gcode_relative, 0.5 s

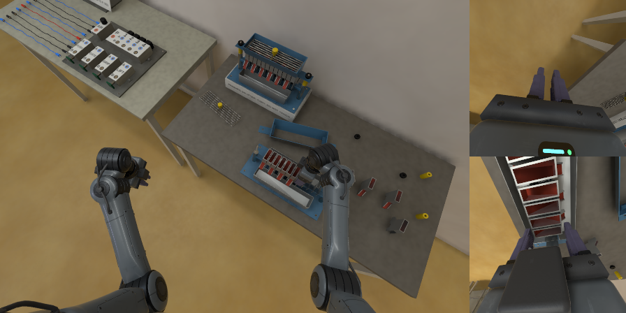R 493 -220 150, 0 0 -100, 91 -41 0, 64. L 361 370 206, 0 0 -100, 100 0 0, 17. Base. Camera 215 9 966, 36 6 -93, 16 -99 0

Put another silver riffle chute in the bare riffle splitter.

T1 G91 G1 X-22.9 Y-53.7 Z23.3 A0.1 B0.0 C-5.6 S67.8
